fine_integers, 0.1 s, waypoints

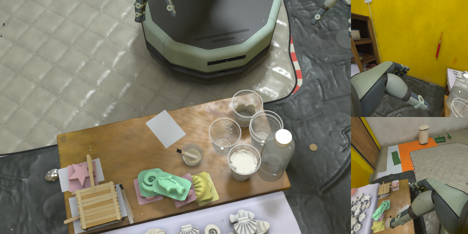R 412 -246 710, 79 -8 -60, -40 -82 -42, 81, tips 13 -10 103, 18 89 104, 3 90 105, -11 90 102. L 474 201 607, 64 -46 -62, -64 -76 -10, 81, tips 13 10 103, 18 -89 104, 3 -89 105, -11 -90 102. Camera 1129 -319 1617, -44 6 -90, 21 98 -3
41213,-24596,71008,-25093,8449,-12814,8060,1251,-1032,10330,1776,8897,10428,329,8961,10529,-1056,8988,10219,47397,20089,60742,24685,-9663,12447,8060,1263,1028,10332,1776,-8898,10428,334,-8946,10526,-1057,-9014,10208

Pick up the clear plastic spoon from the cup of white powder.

41408,-24638,71008,-25093,8449,-12814,8060,1251,-1032,10330,1776,8897,10428,329,8961,10529,-1056,8988,10219,47634,20243,60742,24685,-9663,12447,8060,1263,1028,10332,1776,-8898,10428,334,-8946,10526,-1057,-9014,10208
